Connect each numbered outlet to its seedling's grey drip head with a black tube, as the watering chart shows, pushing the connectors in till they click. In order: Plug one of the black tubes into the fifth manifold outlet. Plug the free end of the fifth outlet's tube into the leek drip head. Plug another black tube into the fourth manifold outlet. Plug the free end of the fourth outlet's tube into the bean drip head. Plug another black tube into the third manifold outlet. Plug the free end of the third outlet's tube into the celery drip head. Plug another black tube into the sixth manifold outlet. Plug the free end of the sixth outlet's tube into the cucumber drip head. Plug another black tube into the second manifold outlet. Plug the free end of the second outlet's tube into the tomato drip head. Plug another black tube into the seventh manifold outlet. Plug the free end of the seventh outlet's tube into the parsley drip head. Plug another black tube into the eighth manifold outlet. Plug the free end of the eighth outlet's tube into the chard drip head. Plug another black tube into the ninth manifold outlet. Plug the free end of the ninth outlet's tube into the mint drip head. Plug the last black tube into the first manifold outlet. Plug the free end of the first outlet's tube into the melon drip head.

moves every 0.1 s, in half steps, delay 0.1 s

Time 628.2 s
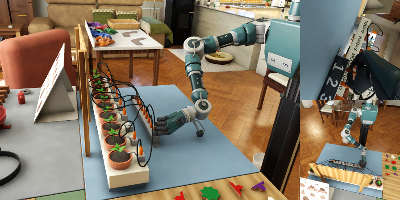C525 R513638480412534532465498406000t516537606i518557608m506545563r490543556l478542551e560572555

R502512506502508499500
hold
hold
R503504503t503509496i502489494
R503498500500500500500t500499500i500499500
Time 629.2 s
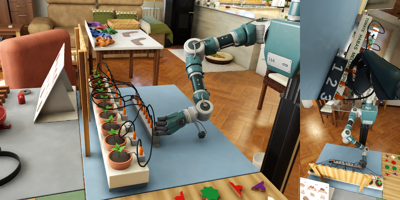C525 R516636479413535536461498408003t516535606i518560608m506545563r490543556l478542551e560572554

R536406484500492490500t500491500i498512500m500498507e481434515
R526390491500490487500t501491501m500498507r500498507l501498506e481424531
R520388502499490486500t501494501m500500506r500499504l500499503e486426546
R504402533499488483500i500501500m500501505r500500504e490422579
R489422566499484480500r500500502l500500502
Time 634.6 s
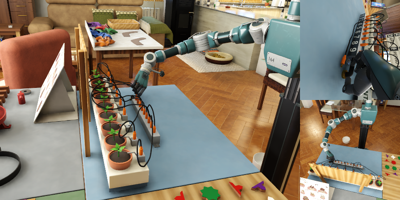C525 R490645577448585493514500401020t517522607i517572608m506544574r490540566l479539559e585577621

Re505534488
Re506536485
Re504536483
Re505536481
Re506538479
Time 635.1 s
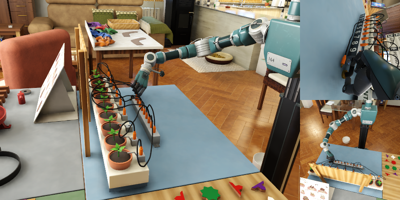C525 R490645577448585492514500401020t517522607i517572608m506544574r490540566l479539559e588586618

R503508497502498499500e502536475
R503522497e497526474
R505528496
R509526498500504503500
R513516500500510503500
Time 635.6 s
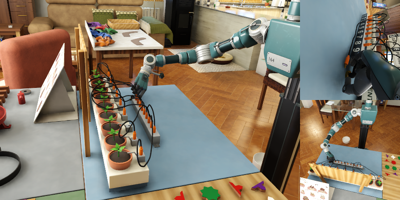C525 R491650577448585492514500401020t517522607i517572608m506544574r490540566l479539559e589593614

R516504500501516504500
R517498499501520504500
R517498499500522503500
R514498499500522503500
R512498498500520503500
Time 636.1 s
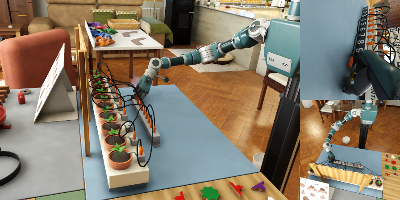C525 R494651578445584501498500400020t517522607i517572608m506544574r490540566l479539559e597593621

R513500497500520503500
R513500497501522502500
R513498497501522502500
R513498497501520502500
R512498498501520502500
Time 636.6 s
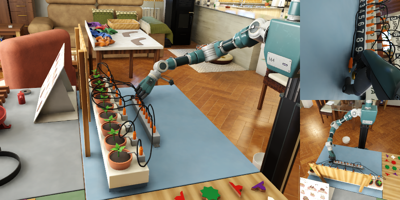C525 R497651578445583513478500402020t517522607i517572608m506544574r490540566l479539559e601591625

R513498497501522502500
R513498497500522503500
R513498497500520503500
R512498495501520502500
R512498495501522502500
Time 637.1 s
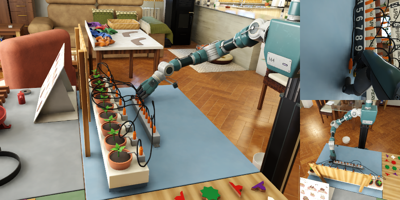C525 R500651578448582523460500408020t517522607i517572608m506544574r490540566l479539559e604592626

R511498494501522502500
R510498497503522503500
R510500497503522503500
R509498495501522502500
R511498494501520502500
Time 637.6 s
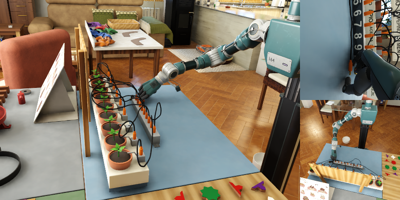C525 R502651578452581535442500419020t517522607i517572608m506544574r490540566l479539559e608601622

R509498495501520502500
R510500497501522502500
R511498494503522500500
R511498494503522500500
R509498495501522502500
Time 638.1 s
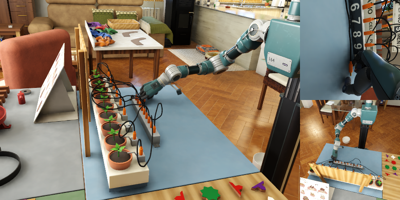C525 R504651577460580544427501432020t517522607i517572608m506544574r490540566l479539559e611609615

R509500495501522502500
R508498494501520502500
R509498492503520500500
R509498492503522500500
R509500492501522502500
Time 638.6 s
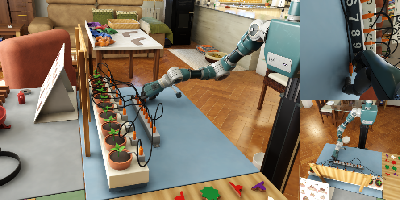C525 R507651576469579552415501447020t517522607i517572608m506544574r490540566l479539559e612615606

R508500494501522502500
R508500494503520500500
R508500494503518500500
R508500494501518502500
R506502495501516502500
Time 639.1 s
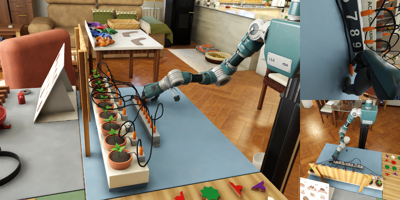C525 R508651575478578558407501464021t517522607i517572608m506544574r490540566l479539559e611619598

R506502495503516500500
R506502495502516499500i500499499
R508504494502514499500
R508504494500514500500
R506504495500514500500
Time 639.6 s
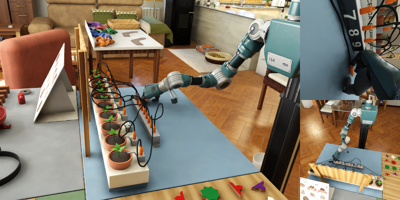C525 R510651574487578561402501478020t516522606i517572607m506544574r490540566l479539559e610621592

R506504495502514499500
R506504495502510499500
Rt502500500i500499501
hold
hold
